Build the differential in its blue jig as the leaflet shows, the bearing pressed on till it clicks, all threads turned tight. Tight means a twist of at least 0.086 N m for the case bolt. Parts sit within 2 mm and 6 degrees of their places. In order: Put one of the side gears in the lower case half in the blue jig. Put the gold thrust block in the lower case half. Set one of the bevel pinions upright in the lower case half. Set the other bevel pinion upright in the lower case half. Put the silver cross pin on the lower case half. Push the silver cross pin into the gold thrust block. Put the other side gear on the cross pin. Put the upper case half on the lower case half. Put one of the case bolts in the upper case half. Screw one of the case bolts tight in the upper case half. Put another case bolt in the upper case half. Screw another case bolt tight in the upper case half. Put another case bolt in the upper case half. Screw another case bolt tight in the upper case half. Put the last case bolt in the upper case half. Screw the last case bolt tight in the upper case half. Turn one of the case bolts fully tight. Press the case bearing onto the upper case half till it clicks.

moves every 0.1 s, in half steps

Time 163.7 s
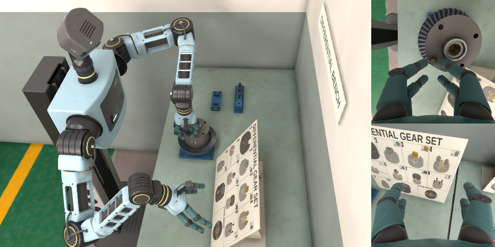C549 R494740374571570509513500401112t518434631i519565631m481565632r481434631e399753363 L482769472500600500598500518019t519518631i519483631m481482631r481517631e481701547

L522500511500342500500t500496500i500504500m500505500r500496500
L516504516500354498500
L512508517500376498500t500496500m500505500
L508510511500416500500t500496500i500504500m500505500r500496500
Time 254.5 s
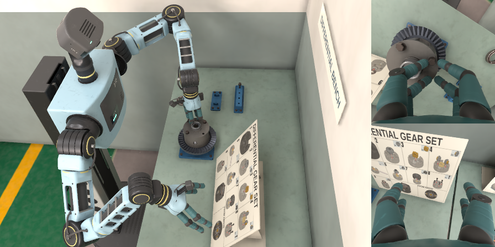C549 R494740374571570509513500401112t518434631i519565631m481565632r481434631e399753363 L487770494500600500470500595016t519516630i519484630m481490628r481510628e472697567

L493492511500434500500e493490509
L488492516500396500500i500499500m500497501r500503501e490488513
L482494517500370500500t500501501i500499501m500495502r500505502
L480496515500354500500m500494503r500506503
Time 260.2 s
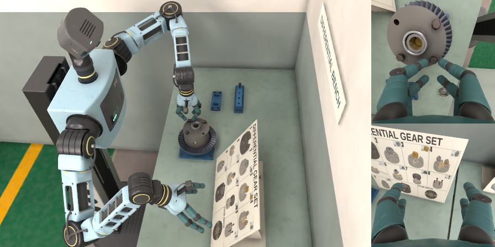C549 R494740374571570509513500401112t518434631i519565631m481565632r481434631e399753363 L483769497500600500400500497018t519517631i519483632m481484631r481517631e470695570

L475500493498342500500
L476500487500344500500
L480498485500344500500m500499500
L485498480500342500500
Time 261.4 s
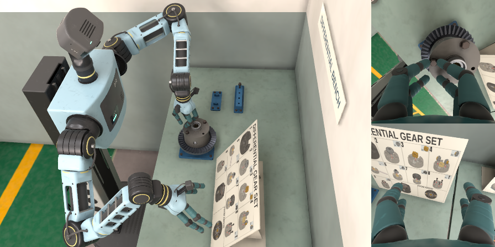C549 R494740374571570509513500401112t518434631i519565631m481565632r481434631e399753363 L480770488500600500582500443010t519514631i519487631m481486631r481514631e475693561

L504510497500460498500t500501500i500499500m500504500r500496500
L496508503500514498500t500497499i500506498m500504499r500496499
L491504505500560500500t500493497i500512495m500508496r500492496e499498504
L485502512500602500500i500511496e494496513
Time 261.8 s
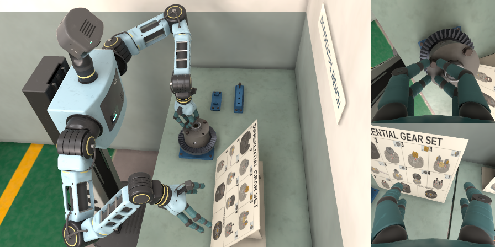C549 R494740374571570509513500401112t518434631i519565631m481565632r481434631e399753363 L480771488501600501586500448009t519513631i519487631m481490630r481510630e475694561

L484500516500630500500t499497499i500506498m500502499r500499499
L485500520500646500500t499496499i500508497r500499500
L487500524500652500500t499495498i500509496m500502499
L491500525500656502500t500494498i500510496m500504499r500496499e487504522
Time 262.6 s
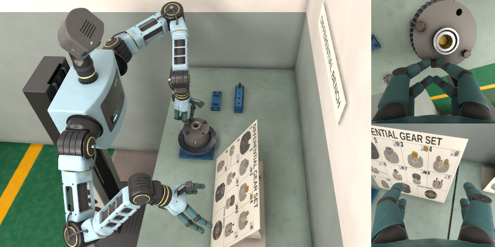C549 R494740373571570509513500401112t518434631i519565631m481565632r481434631e399754363 L479771494501600500446500416008t519513630i519488631m481494628r481506628e471694567

L513500522502656502500e492506515
L517500518502656502500i500513494e495504509
L520500513502658502500e499502504
L521500509502658500500e502502498
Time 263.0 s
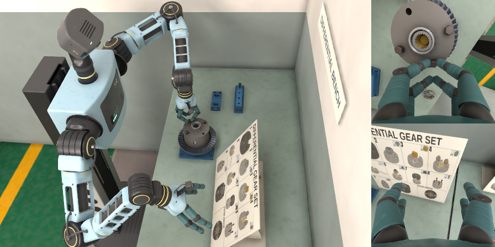C549 R494740373571570509513500401112t518434631i519565631m481565632r481434631e399753363 L482771496500600500401500485008t520513631i519488631m481494628r481506628e470695569

L523500505500658500500e505502491
L522500499500658500500e508504487
L520500495502654500500e510502487
L517500492502642500500e512502484
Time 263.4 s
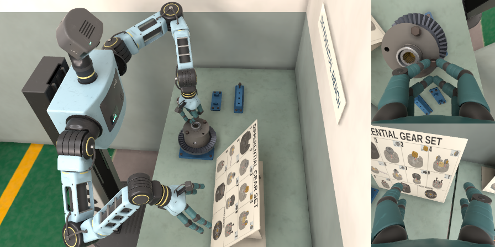C549 R493740373571570509513500401112t518434631i519565631m481565632r481434631e399753363 L485771495500600500424500565008t520512631i519488631m481494628r481506628e471695568

L513500492502622500500t499494498i500511496m500504498r500496498e510500487
L510498497502582500500t500499499i500504498m500501499r500499499
L506494501500546500500t500502500i500499500m500499500r500501500
Lt500504500i500497500m500497500r500503500
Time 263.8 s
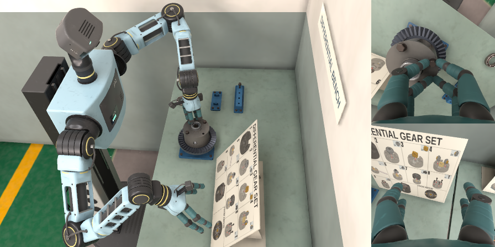C549 R493740374571570509513500401112t518434631i519565631m481565632r481434631e399753363 L487771493500600500468500595011t520513630i519485631m481493628r481507628e472695566

Lt500504500m500496500r500504500
Li500499499m500497500r500503500
Lt500501500
hold
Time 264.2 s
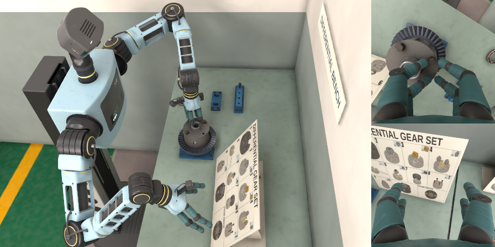C549 R494740374571570509513500401112t518434631i519565631m481565632r481434631e399753363 L487770494500600500471500596018t520516631i519483631m481490628r481510628e472695566

hold
L497496506500468500500
L493492511500434500500
L488492516500394500500
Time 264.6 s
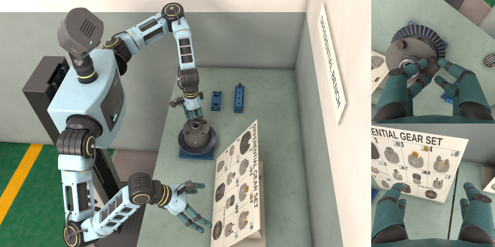C549 R494740374571570509513500401112t518434631i519565631m481565632r481434631e399753363 L487770494500600500458500591017t520516631i519483631m481490628r481511628e472695567

L484494516500368498500m500497501r500503501e490494513
L480496515500352500500t499501500m500495502r500505502e490492513
L477498511500346500500m500494502r500506502e491490511
L473500508498344500500
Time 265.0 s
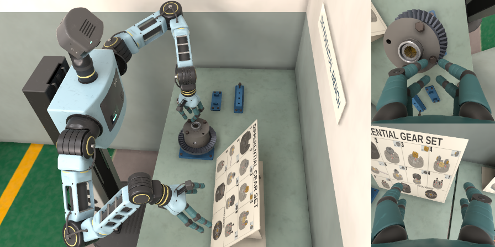C549 R493740374571570509513500401112t518434631i519565631m481565632r481434631e399753363 L485769496500600500408500538018t519517631i519483631m481486630r481514630e470694569

L474500503500344500500m500497501r500503501
L473500497500344500500
L475500493500342500500e503492496
L476500487498342500500
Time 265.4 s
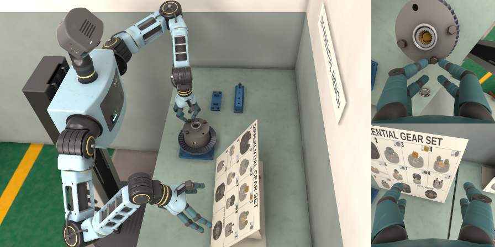C549 R494740374571570509513500401112t518434631i519565631m481565632r481434631e399753363 L481769496500600500410500456018t519517631i519483631m481483631r481517631e470694569

L480500485498342498500
L485498480500342500500
L489498479500344500500e515494474
L495500476500344500500e515490476
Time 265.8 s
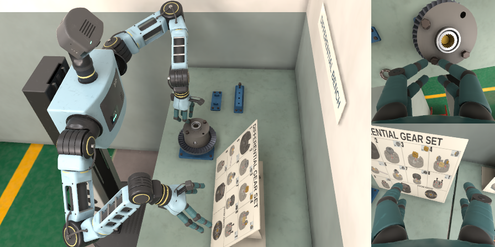C549 R494740374571570509513500401112t518434631i519565631m481565632r481434631e399753363 L478769493500600500475500403018t519517631i519483631m481483631r481517631e472693566

L501500478500342500500e514490472
L505500477498342498500e513494474
L509500479498344498500t500496500i500504500m500504500r500496500e511494478
L512504484498358498500
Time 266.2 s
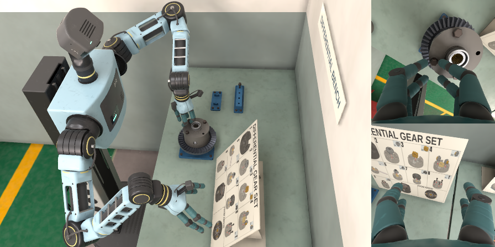C549 R494740374571570509513500401112t518434631i519565631m481565632r481434631e399753363 L479769490501600500557500418017t519517631i519483631m481484631r481517631e474692562

L513508488500380500500
L507510495500418500500t500496500i500504500m500504500r500496500
L504510497500460500500t500498500i500502500m500501500r500498500
L496506503500512500500t500498499i500504498m500504498r500496498
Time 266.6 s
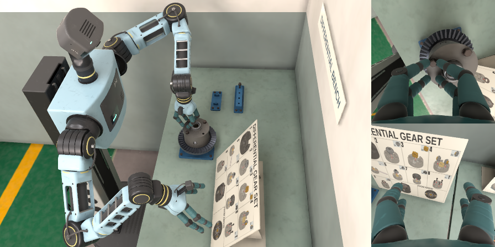C549 R494740374571570509513500401112t518434631i519565631m481565632r481434631e399753363 L481771488500600500591500457010t519513631i519487631m481488631r481512631e475692560

L489504508500560500500t500494497i500510496m500509496r500491496
L486502514500602500500t500492496i500514494m500512494r500488494e494500513
L484500518500630500500i500512495m500510496r500490496e492500513
L485500522500646500500t500491497i500512495e489500520
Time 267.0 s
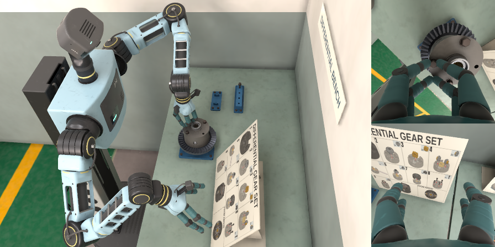C549 R494740374571570509513500401112t518434631i519565631m481565632r481434631e399753363 L479771489501600500564500424008t519513630i519489630m481494628r481506628e474692562

L487500524500652500500t500492497e487504526
L494500527500656500500e487508522
L498500529502656500500e487506524
L504500528502656500500e487504522
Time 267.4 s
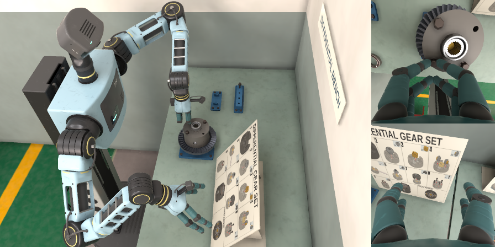C549 R494740374571570509513500401112t518434631i519565631m481565632r481434631e399753363 L478771493501600500486500401008t519513630i519489630m481494628r481506628e472693566

L507500525502656500500e489504520
L513500522502656502500e492504513
L517500520502658502500e493504511
L518500516502658500500e495504509
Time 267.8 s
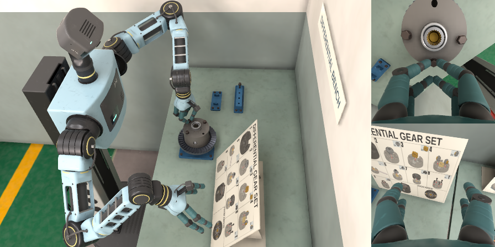C549 R494740373571570509513500401112t518434631i519565631m481565632r481434631e399753363 L480771496500600500416500445008t519513630i519489630m481494628r481506628e471693568

L522500511500658500500e497502506
L523500507500656500500
L522500501500656500500
L522500495502656500500
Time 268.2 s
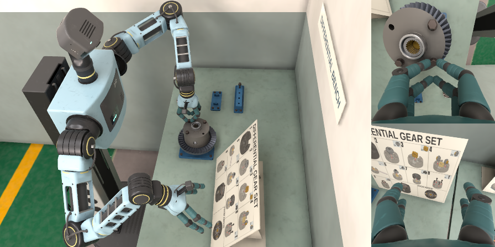C549 R493740373571570509513500401112t518434631i519565631m481565632r481434631e399753363 L484771496500600500404500527008t519512630i519488630m481494628r481506628e470694569

L519500491502654500500e512500482
L515500490502642500500
L511500490500622500500t499494498i501510496m500505498r500495498
L507498493500582500500t500498499i500504498m500502499r500498499
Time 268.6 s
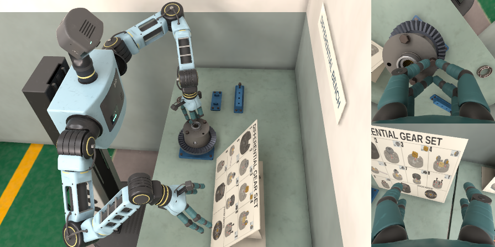C549 R493740373571570509513500401112t518434631i519565631m481565632r481434631e399753363 L487771494500600500451500587008t519511630i519487630m481494628r481506628e472694566

L504494497500546500500t500502500i500499500m500499500r500501500
Lt500504500i500498500m500497500r500503500
Lm500497500r500503500
hold
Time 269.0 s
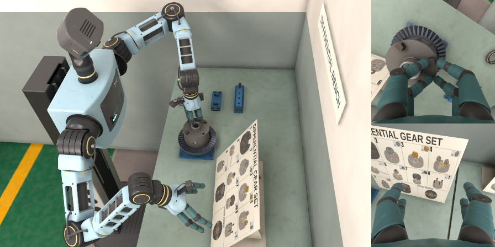C549 R494740374571570509513500401112t518434631i519565631m481565632r481434631e399753363 L487771494500600500469500595014t519515630i519484631m481492628r481508628e472694566

hold
hold
L495494507500468500500
L491490511500434500500t500499500
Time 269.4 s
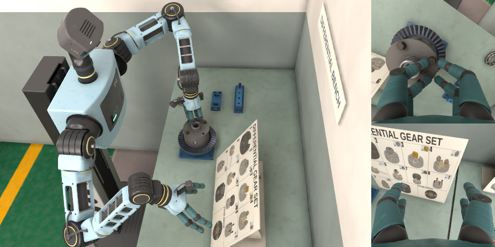C549 R494740374571570509513500401112t518434631i519565631m481565632r481434631e399753363 L487770494500600500463500593015t519515630i519484631m481490628r481510629e472694566

L488490516500394500500e490492513
L484494516500370498500t500500501i500499500m500497501r500503501e490492513
L480498515498354498500t500502501m500495502r500505502e488492516
L477498511498348498500m500494502r500506502e491496509
